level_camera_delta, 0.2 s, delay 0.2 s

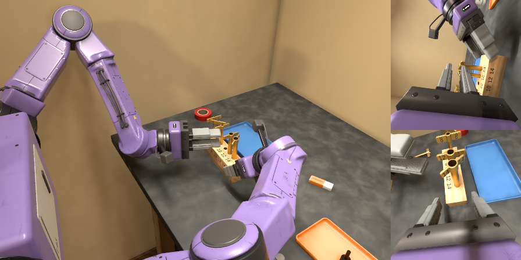R 120 601 659, -32 70 64, 89 0 45, 72. L 51 525 689, 100 1 9, -1 100 2, 22. Camera 658, 0 59 81, 100 1 0

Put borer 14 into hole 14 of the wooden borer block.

R503426451500500500500 L475446501500464500500
